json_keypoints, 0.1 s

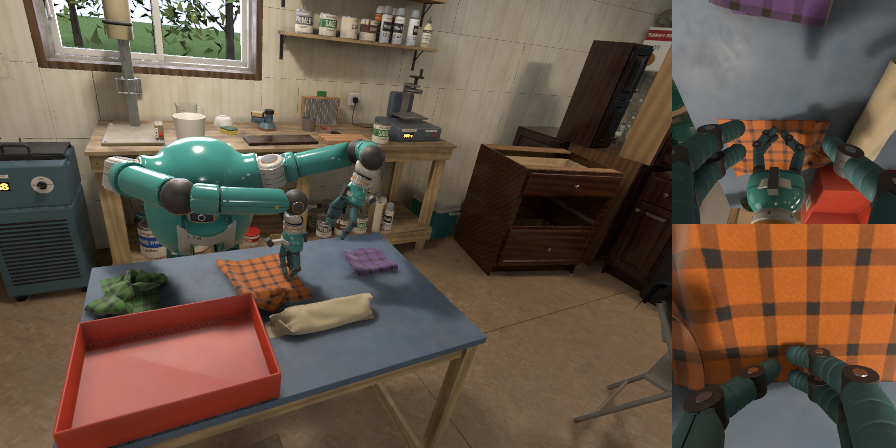R 444 203 25, 0 -1 -100, -99 -10 0, 4, tips 0 -12 145, 12 10 147, -12 10 147. L 448 345 164, 1 -37 -93, 100 2 0, 67, tips 0 43 146, 12 -41 147, -12 -41 147. Base. Camera 1330 -113 689, -79 40 -46, 40 91 11
{"right": {"points": [444.1, 204.6, 144.8, 456.0, 204.6, 24.8, 431.7, 202.0, 24.8], "thumb": [0.0, -11.6, 145.4], "index": [11.5, 10.1, 146.7], "middle": [-11.5, 9.9, 146.7]}, "left": {"points": [446.8, 388.8, 275.3, 491.0, 345.5, 163.7, 404.2, 343.6, 163.8], "thumb": [0.0, 42.7, 145.9], "index": [11.5, -41.4, 146.8], "middle": [-11.5, -41.1, 147.0]}, "base": [0.0, 0.0, 0.000]}

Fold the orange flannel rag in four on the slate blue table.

{"right": {"points": [445.0, 204.8, 144.6, 463.4, 205.3, 24.5, 426.1, 201.7, 24.6], "thumb": [0.0, -17.6, 145.4], "index": [11.5, 16.2, 146.6], "middle": [-11.5, 16.6, 146.7]}, "left": {"points": [447.0, 389.0, 275.2, 491.2, 345.7, 163.6, 404.4, 343.8, 163.7], "thumb": [0.0, 43.0, 145.9], "index": [11.5, -41.7, 146.8], "middle": [-11.5, -41.5, 147.0]}, "base": [0.0, 0.2, 0.000]}
